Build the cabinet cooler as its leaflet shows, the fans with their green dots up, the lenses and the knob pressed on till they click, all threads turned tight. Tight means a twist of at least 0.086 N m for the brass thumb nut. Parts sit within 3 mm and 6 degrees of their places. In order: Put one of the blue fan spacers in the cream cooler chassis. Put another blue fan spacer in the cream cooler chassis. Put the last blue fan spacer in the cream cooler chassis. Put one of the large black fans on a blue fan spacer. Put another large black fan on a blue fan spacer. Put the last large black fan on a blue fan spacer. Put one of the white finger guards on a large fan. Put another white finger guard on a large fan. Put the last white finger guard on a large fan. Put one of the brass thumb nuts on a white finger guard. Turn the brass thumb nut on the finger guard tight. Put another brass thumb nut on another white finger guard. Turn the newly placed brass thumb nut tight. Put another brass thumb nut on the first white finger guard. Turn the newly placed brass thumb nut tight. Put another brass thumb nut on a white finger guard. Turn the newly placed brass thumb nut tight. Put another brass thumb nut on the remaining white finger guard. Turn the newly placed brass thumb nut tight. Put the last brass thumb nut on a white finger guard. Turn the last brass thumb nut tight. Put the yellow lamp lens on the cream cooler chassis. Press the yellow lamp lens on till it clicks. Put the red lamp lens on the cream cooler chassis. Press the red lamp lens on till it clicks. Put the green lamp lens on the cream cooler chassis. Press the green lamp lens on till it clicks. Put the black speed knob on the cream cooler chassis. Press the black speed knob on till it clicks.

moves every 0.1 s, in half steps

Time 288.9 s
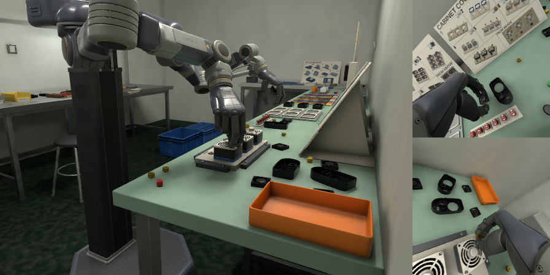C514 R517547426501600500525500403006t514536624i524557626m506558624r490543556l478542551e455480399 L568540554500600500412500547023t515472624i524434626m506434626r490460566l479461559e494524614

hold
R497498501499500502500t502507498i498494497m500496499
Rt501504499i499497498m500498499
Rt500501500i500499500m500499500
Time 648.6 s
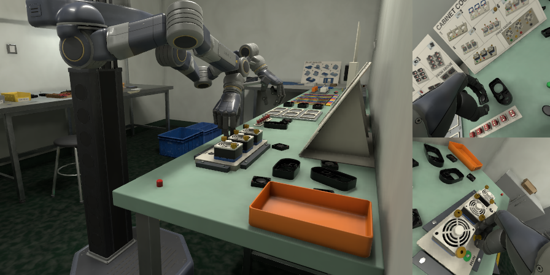C514 R520556472500600500467500406007t515534625i524556626m506557626r490542557l478541552e486477442 L568540554500600500412500547024t515473624i523434625m506433626r490460566l478461559e494518617

Rt500497500i500503500m500503500
Rt500497500i500504500m500505500
Rt500495500i500508500m500506500r500500502l500500502
Rt500498500r500498503l500500503
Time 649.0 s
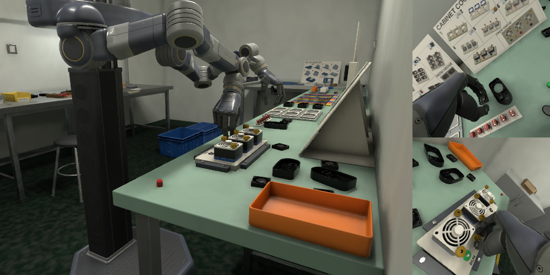C514 R520556472500600500467500406016t515530625i524561626m506562626r490542558l478541553e486477442 L568540554500600500412500547024t515473624i523434625m506433626r490460566l478461559e494518617

Rt500499499i500507499r500497504l501498505
Rt500501499r500498504
Rr500499503
R499494494m500499500r500500502l500500502
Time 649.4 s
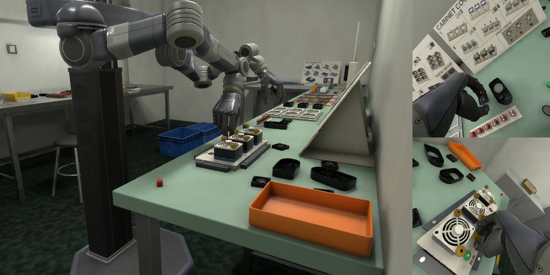C514 R520556472500600500467500406019t515530624i523565625m506564626r490540563l479539558e486477442 L568540554500600500412500547024t515473624i523434625m506433626r490460566l478461559e494518617

R498482496r500500502l500500502e497484501
R497478498t500504501i500498501m500494500r500501503e497476505
Rt500504501
R498496499t500505500i500496500m500494499
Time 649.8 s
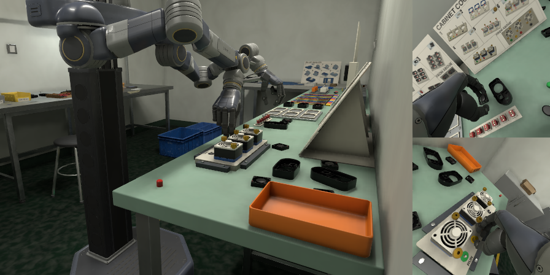C514 R519553472500600500467500406012t515534625i523564626m506558626r490540566l479539559e485474442 L568540554500600500412500547024t515473624i523434625m506433626r490460566l478461559e494518617

Rt500507500i500494500m500494500
Rt500506500m500494500
Rt500506500i500495500m500495500
Rt500505500i500494500m500496500
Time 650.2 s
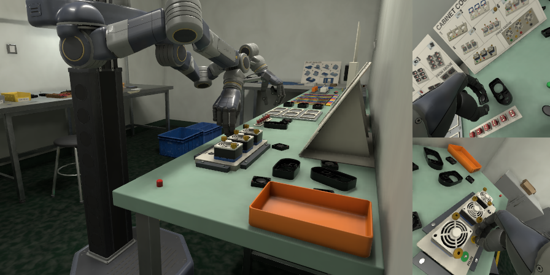C514 R520553472500600500467500406000t515540625i523558626m506552626r490541566l479539559e485474442 L568540554500600500412500547024t515473624i523434625m506433626r490460566l478461559e494518617

Ri500494500
R497502501i500494500
R497508501t500505498i500498499m500497498
R498512499t501511496i499496498m499495497r500500499l500500499
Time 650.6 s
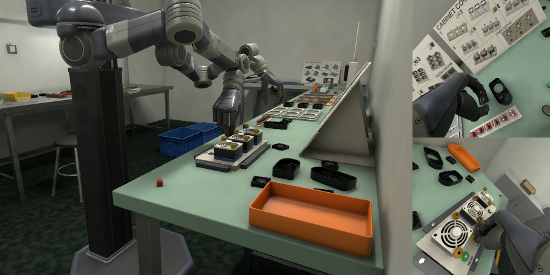C514 R519554472500600500467500406000t515542625i524552625m506550625r490541566l479539559e485474442 L568540554500600500412500547024t515473624i523434625m506433626r490460566l478461559e494518617

R498514499t501512496i499496498r500500497l500500497
R497514501t503529487i497489495m498487493
R498518499t504534483i497486494m499484492r500500497
R497520498m498485492r500500497l501501498
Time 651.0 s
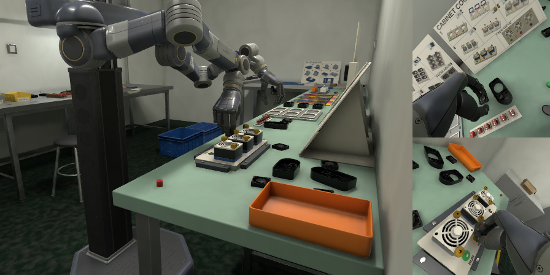C514 R520554472500600500467500406000t515544625i525549624m506547623r490541562l478539557e485475442 L568540554500600500412500547024t515473624i523434625m506433626r490460566l478461559e494518617

R497522498l501501498
R496522495i495491495r500500497l501501498
Rr500500497l500500498
Rl500500498
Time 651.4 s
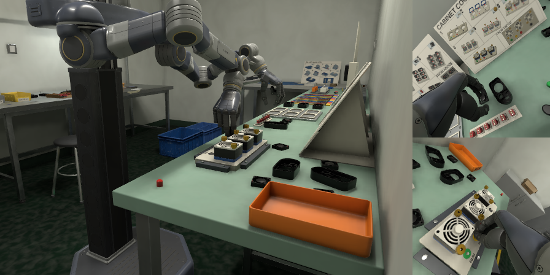C514 R520555473501600500467501406000t516548623i525549624m506545623r490541559l479540554e485475443 L568540554500600500412500547024t515473624i523434625m506433626r490460566l478461559e494518617

Rr500501497l500500498
R494520491l500501498
R494518491t503527485m499490494
R494504491t502517491i497494497m499497497r500499502l500500501
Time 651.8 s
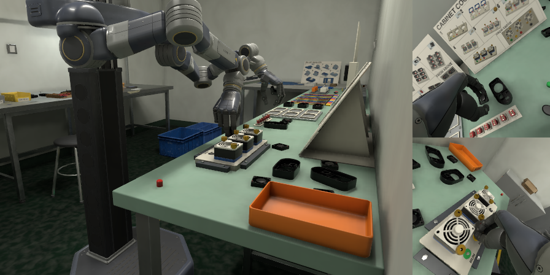C514 R520555473501600500467501406000t516548623i525550624m505545623r490541557l478541552e485475443 L568540554500600500412500547024t515473624i523434625m506433626r490460566l478461559e494518617

R494490491t500502498i498500500m500504501r500499504l501498505
R494490491t500485501i500513501m501518503r500499507l500499504
Rt500483501i500511501m501517503l500499503
R494496498t499484502i501510501m501516503r500500504l500500502
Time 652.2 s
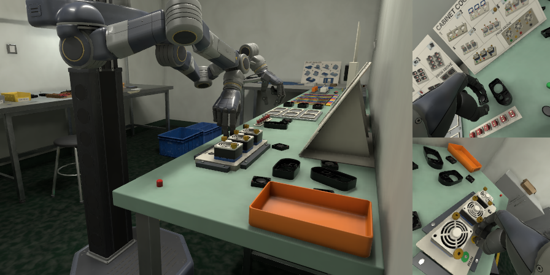C514 R519553472500600500466500406010t515535624i524560625m506560625r491540564l478539556e485475442 L568540553500600500412500547024t515473624i523434625m506433626r490460566l478461559e494518617

R497498501t499492501i500506501
Ri499503500r500500502l500500502
Rt500499500l500500502
hold
hold
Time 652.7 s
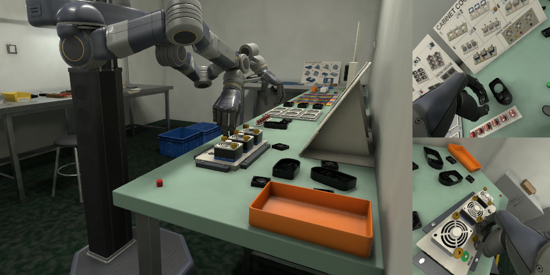C514 R520553472500600500467500406018t515530624i523564625m506564625r491540566l478539559e485475442 L568540554500600500412500547024t515473624i523434625m506433626r490460566l478461559e494518617

R497506501
R499514502
R499516502e501502506
R497512501e503502507
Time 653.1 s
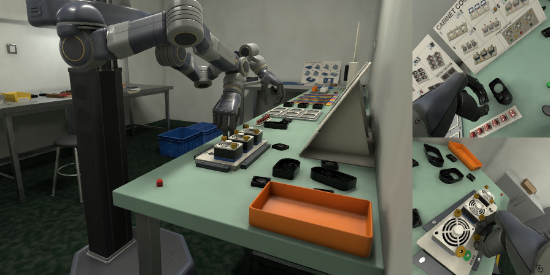C514 R520556472500600500467500406018t515530624i523564625m506564625r491540566l478539559e485476443 L568540554500600500412500547024t515473624i523434625m506433626r490460566l478461559e494518617

R498506499
hold
hold
Rt500505500i501496500m500495500
hold
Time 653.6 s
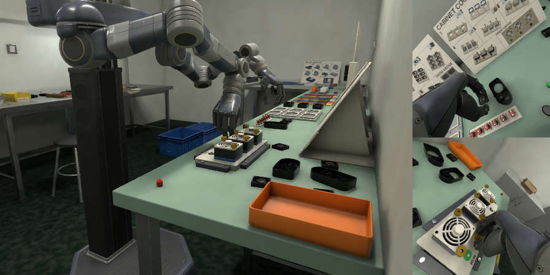C514 R519557472500600500466500406017t515531625i523563625m506563625r491540566l478539559e486476443 L568540554500600500412500547024t515473624i523434625m506433626r490460566l478461559e494518617

Rt500505500i500495500m500495500
Rt500505500i500495500m500494500
Rt500500499i500495500m500495500
Rm500494500
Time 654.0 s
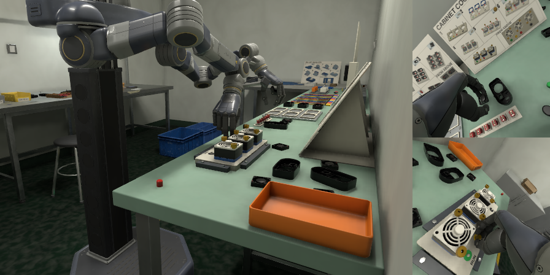C514 R520557472500600500466500406008t515534625i524557626m506557626r491540566l478539559e486476443 L568540554500600500412500547024t515473624i523434625m506433626r490460566l478461559e494518617

Rt501506498i500499499m500498498
Rt501511497i499498498m500497497r499501498l501500499
R499500502t502515496i499496498m500496497r500500497l501500497
hold
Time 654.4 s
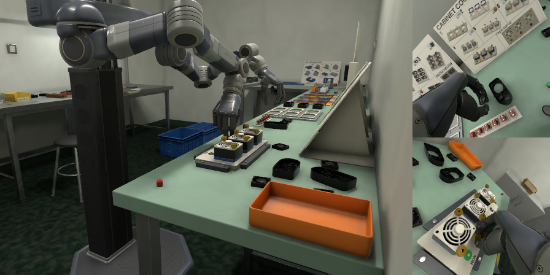C514 R520557473500600500467500406006t515536624i524558625m507557625r490540564l479539557e486476443 L568540554500600500412500547024t515473624i523434625m506433626r490460566l478461559e494518617

Rt501511497r500500497
R498496499i499494498m499494497r500500497l500500498
R498492499l500500498
Rr500500497l500501498
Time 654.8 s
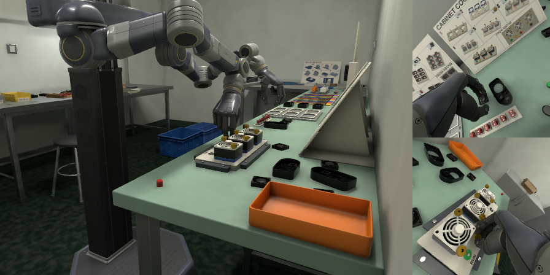C514 R520556473500600500467500406005t515536624i524558625m506556625r491540561l479540555e486476443 L568540554500600500412500547024t515473624i523434625m506433626r490460566l478461559e494518617

hold
Rr500501497l500501498
hold
Rt501508498i499496499m500497499
Rt500502500i500499500m500499500r500500501l500500501
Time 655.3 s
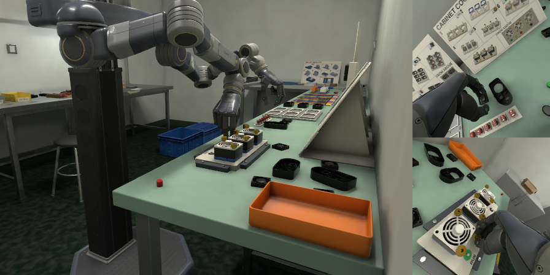C514 R520556472500600500467500406006t515536624i524558625m506556625r491541558l479541552e486476443 L568540554500600500412500547024t515473624i523434625m506433626r490460566l478461559e494518617

Rt500499500i500501500m500501500
Rt500498500i500502500m500502500r500499501
Rt500497499i500504499m500503499
Rt500496500i500504500m500504500
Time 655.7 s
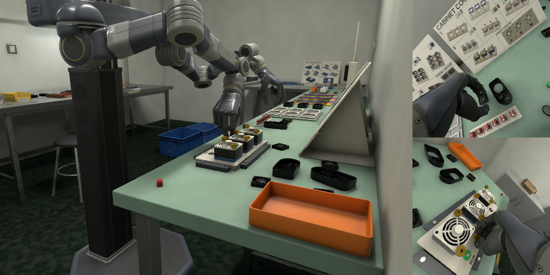C514 R520556473500600500467500406011t515533624i524560625m506559625r491540559l478541554e486476443 L568540554500600500412500547024t515473624i523434625m506433626r490460566l478461559e494518617

Rt500497500i500504500
Ri500504500m500502500
R497494498
R497472498
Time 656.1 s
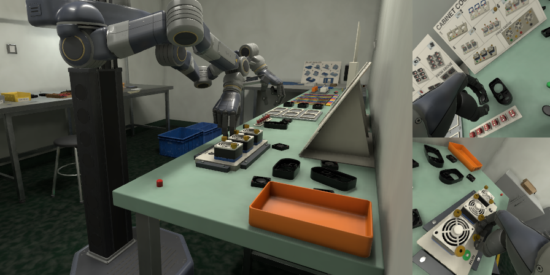C514 R520555472500600500467500406017t515531625i524564625m506562625r491540559l478541554e486475443 L568540554500600500412500547024t515473624i523434625m506433626r490460566l478461559e494518617

R498452499t500496500i500505501m500504500r500500502l500500501
R496444499500496500500i500503501r500500503l500500502e488454504
R492448494500494500500i500501500m500504500r500500503l500500503e483444503
R482458476500494500500l500500503e478454483
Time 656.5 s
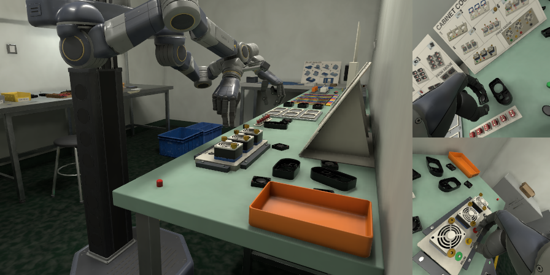C514 R519543471500600500469500405024t515527625i524567625m506566625r491540562l478541556e483466442 L568540554500600500412500547024t515473624i523434625m506433626r490460566l478461559e494518617

R471470454500494500500r500500502e472464459
R458484433500492500500l500500502e463472436
R449492419500490500500r500500502e456490415
R445496414500488500500r499500503l501499502e449502407
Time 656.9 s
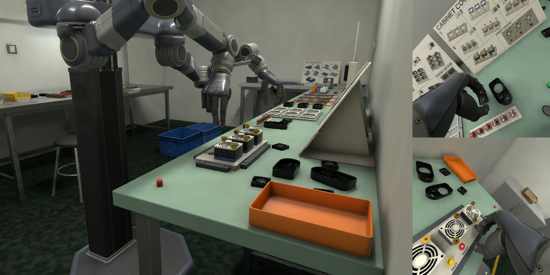C514 R510540456501600500476500403024t515527624i524566625m506566625r491540564l478540558e475460429 L568540554500600500412500547024t515473624i523434625m506433626r490460566l478461559e494518617

R445498414500488500500e442506410
R445500414500490500500e436508416
R444500416499490502500e431516417
R444500416499490502500e421522420
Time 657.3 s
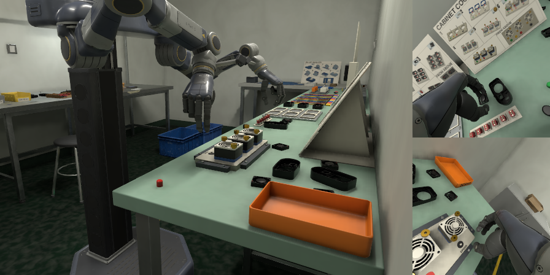C514 R498540437500600500485500401024t515527624i524566625m506566625r490540566l479540559e460462409 L568540554500600500412500547024t515473624i523434625m506433626r490460566l478461559e494518617

R445500414500490500500e410534422
R445500414500488500500e401548425
R445500414500488500500e390562430
R443500413500490500500e383558447
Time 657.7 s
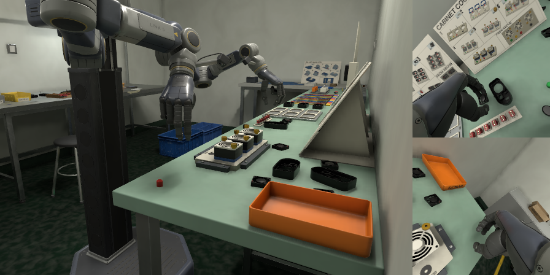C514 R486540418500600501494501400024t515527624i524566625m506566625r490540566l479540559e438472392 L568540554500600500412500547024t515473624i523434625m506433626r490460566l478461559e494518617

R445504414498490499500e379546464
R447512418498490499500
R451522426499490502500e396496497
R464536446499492502500e428492502
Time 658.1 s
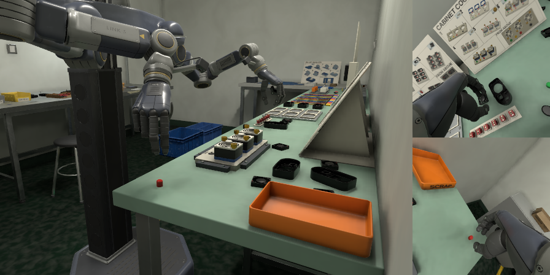C514 R475544400500600501501501400024t515527624i524566625m506566625r490540566l479540559e411477387 L568540553500600500412500547024t515473624i523434625m506433626r490460566l478461559e494518617

R480542469498494499500e461508500
R492530487498496499500
R497514498
R497504501
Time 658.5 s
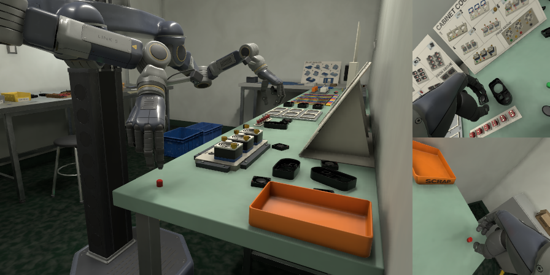C514 R474550398500600500504500400024t515527624i524566625m506566625r490540566l479540559e406479387 L568540553500600500412500547024t515473624i523434625m506433626r490460566l478461559e494518617

hold
R497500501
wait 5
R499498502
hold
hold
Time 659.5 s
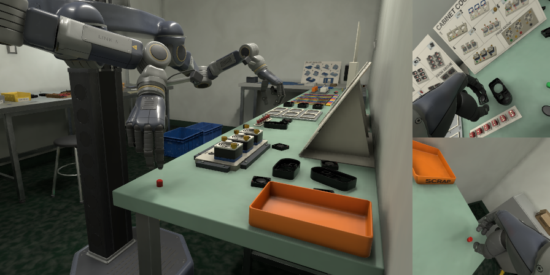C514 R473550398500600500504500400024t515527624i524566625m506566625r490540566l479540559e407479387 L568540553500600500412500547024t515473624i523434625m506433626r490460566l478461559e494518617

R500504500
R503520499
R504536501
R503540499
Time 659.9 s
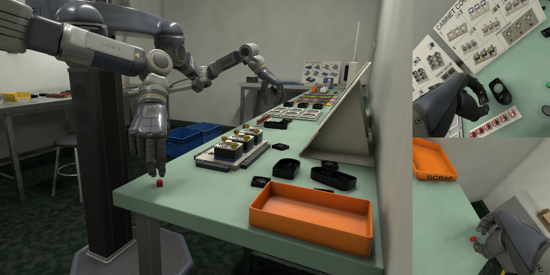C514 R474555398500600500504500400024t515527624i524566625m506566625r490540566l479540559e408482387 L568540553500600500412500547024t515473624i523434625m506433626r490460566l478461559e494518617

R500536500e509516497
R497528501
R497518501
R499510502
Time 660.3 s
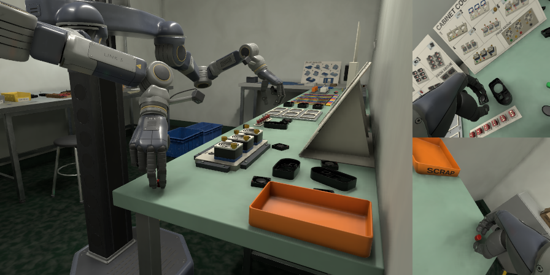C514 R474561398500600500504500400024t515527624i524566625m506566625r490540566l479540559e410485386 L568540553500600500412500547024t515473624i523434625m506433626r490460566l478461559e494518617

hold
hold
Rt500505500i500497500m500496500
Ri500496500
Rt500506500m500495500
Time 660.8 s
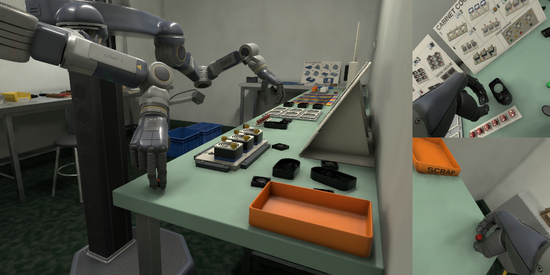C514 R475561398500600500504500400019t515530625i524564625m506564625r490540566l479540559e410486386 L568540554500600500412500547024t515473624i523434625m506433626r490460566l478461559e494518617

Rt500505500i500496500m500495500
Rt500505500i500496500m500495500
Rt500506500i500496500m500495500
Rt500506500i500496500m500495500
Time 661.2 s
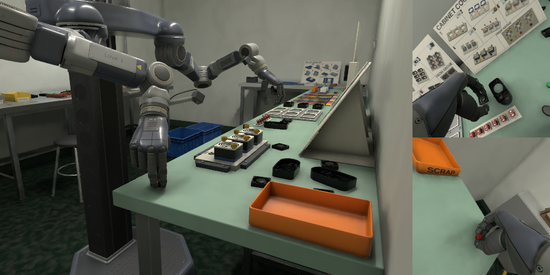C514 R475561398500600500504500400009t515535625i524559625m506558625r490540566l479540559e410486386 L568540554500600500412500547024t515473624i523434625m506433626r490460566l478461559e494518617

R498500499t500501499i500496500m501500500
Ri500495500
Rt501507498i499499500m500497499
Rt501511497i499499499m499495498r500501498l500500498
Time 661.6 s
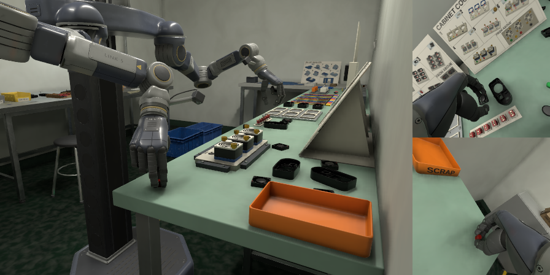C514 R475561398500600500504500400007t515534625i524556626m507558626r490540566l479540559e410486386 L568540553500600500412500547024t515473624i523434625m506433626r490460566l478461559e494518617

Rt501510498i499500499r500500497
Rt501508498i499498499l500500497
Rr500500497
Rl501500498
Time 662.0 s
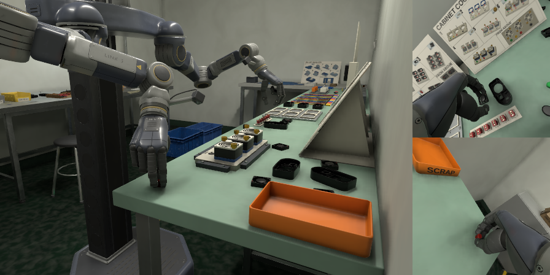C514 R475561398500600500504500400006t515537625i524558626m506557625r490540562l478540556e410486386 L568540553500600500412500547024t515473624i523434625m506433626r490460566l478461559e494518617

Ri499496499r500501498l500501498
Rr500501498l500501498
R497494501
R497472501t500507498r500501498
R499446502l501500499
